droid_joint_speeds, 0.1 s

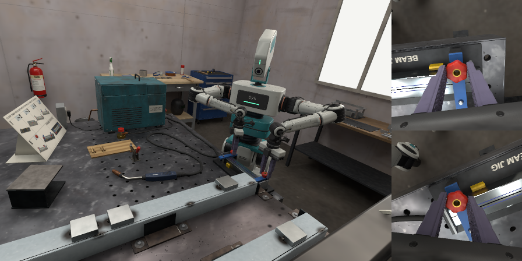R joints 92 14 -99 114 88 -81 -20, 326 -1 84, 0 0 -100, 87 50 0, 37. L joints 107 46 -119 105 98 -71 28, 451 231 85, 0 0 -100, 44 90 0, 37. Torso joints 398. Base. Camera 1529 366 719, -81 -44 -39, -51 85 10

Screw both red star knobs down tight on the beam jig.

[-0.01, 0.01, 0.06, 0.05, -0.03, -0.06, 1.93, 0.83, 0.00, 0.01, 0.04, 0.00, 0.01, -0.05, -1.94, 0.82, -0.012, 0.000, 0.000, 0.00]
